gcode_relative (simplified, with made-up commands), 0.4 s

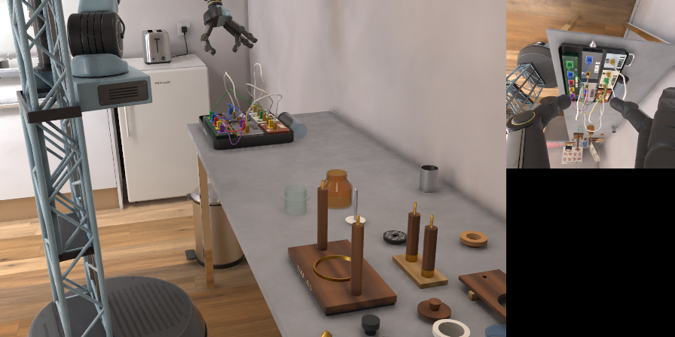R 641 448 305, -2 -42 -91, 99 -16 5, 68, tips 0 -46 172, 30 122 159, 0 45 175, -30 125 157. Base. Camera -250 -1659 599, 41 85 -33, 90 -44 -3

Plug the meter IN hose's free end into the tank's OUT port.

G91 G1 X-64.0 Y-8.8 Z45.4 A5.6 B0.8 C5.4 S69.3
